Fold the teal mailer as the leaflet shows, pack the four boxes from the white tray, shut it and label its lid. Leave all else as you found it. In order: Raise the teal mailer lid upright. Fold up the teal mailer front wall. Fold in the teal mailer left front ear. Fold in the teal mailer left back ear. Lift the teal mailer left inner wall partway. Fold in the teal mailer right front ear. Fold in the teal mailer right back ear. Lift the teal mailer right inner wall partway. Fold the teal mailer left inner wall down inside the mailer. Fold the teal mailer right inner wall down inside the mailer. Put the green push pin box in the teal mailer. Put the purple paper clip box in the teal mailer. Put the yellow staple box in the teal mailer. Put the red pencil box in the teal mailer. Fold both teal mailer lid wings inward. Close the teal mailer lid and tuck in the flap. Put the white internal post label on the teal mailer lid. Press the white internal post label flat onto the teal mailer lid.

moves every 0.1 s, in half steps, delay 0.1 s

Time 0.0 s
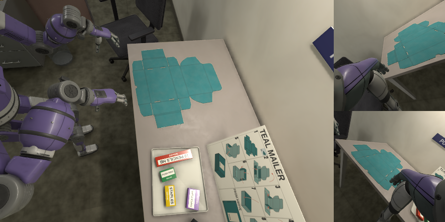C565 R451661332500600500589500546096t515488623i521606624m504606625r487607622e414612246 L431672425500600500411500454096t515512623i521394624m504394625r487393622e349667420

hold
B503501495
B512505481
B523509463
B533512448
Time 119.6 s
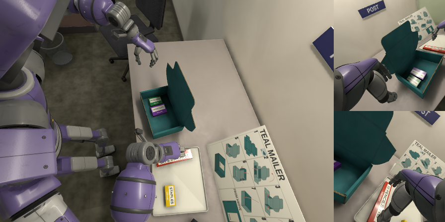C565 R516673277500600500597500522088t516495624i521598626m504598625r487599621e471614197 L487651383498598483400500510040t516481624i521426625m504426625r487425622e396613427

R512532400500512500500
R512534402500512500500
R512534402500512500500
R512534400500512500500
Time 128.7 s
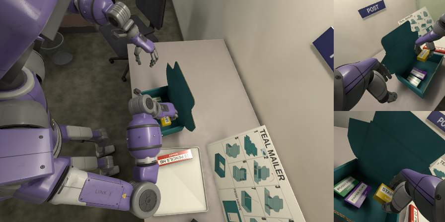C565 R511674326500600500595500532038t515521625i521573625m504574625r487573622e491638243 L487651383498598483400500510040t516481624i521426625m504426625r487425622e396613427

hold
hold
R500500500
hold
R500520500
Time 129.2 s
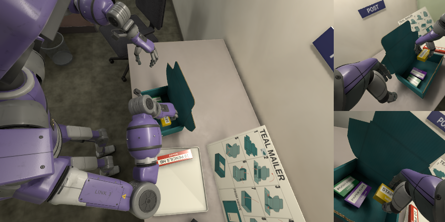C565 R511674326500600500595500532038t515521625i521573625m504574625r487573622e491638242 L487651383498598483400500510040t516481624i521426625m504426625r487425622e396613427

R500554500
R500580500
R500588500
R500578500e482522496
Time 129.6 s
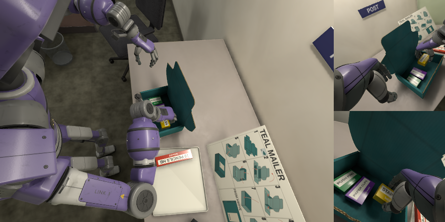C565 R511688326499600500595501532038t515521625i521573625m504574625r487573622e487643241 L487651383498598483400500510040t516481624i521426625m504426625r487425622e396613427

R500560500
R500530500
R500512500
R500502500
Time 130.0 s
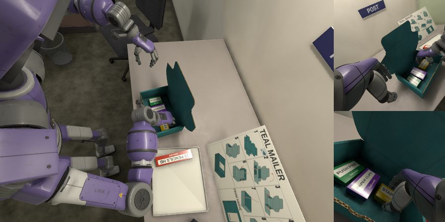C565 R511696326500600500595500532038t515521624i521573625m504574625r487573622e485645241 L487651383498598483400500510040t516481624i521426625m504426625r487425622e396613426

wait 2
Rt500509498i500495499m500498499r500499500
Rt501500500i500500501m500499500r500499500
R500500500t500499500i500501500m500501500r500501500
R500498500t500499500i500501500m500502500r500502500
Rt500499500i500502500m500503500r500503500
R500492500t500498500i500503500m500503500r500503500
R500464500t500492500i500508500m500508500r500508500
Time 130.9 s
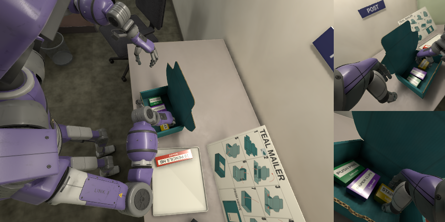C565 R511696326500600500595500532043t515518625i521576626m504576625r487576622e486645241 L487651383498598483400500510040t516481624i521426625m504426625r487425622e396613426

R500434500m500506500
R500416500i500504500
R500414496500498500500e526464502
R504424484500488500500
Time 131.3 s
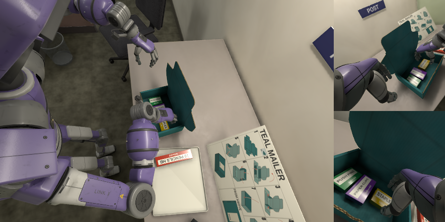C565 R511682326500600500595500532057t515511625i521583626m504583625r487583622e489640241 L487651383498598483400500510040t516481624i521426625m504426625r487425622e396613426

R507436470500478500500
R509464456498470500500
R511486446498466500500
R511500444500462500500
